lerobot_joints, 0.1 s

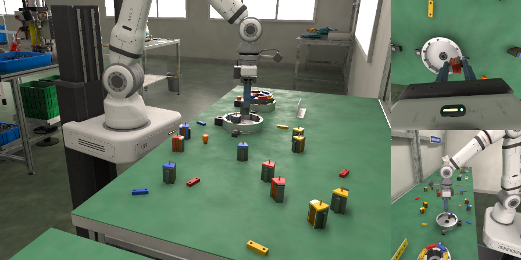R joints -23 10 122 0 47 -3, 437 155 104, 1 0 -100, 43 -90 0, 33. Torso joints 444. Base. Camera 848 -796 389, -50 79 -35, 84 54 1
{"j1.pos": -22.5, "j2.pos": 10.5, "j3.pos": 122.3, "j4.pos": -0.3, "j5.pos": 47.0, "j6.pos": -3.0, "grip.pos": 30, "t1.pos": 444.0, "forward.pos": 0.0, "left.pos": 0.0, "turn_left.pos": 0.0}

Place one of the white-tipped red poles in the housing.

{"j1.pos": -22.7, "j2.pos": 12.2, "j3.pos": 124.0, "j4.pos": -0.2, "j5.pos": 43.6, "j6.pos": -2.5, "grip.pos": 0, "t1.pos": 444.1, "forward.pos": 0.1, "left.pos": 0.0, "turn_left.pos": 0.0}
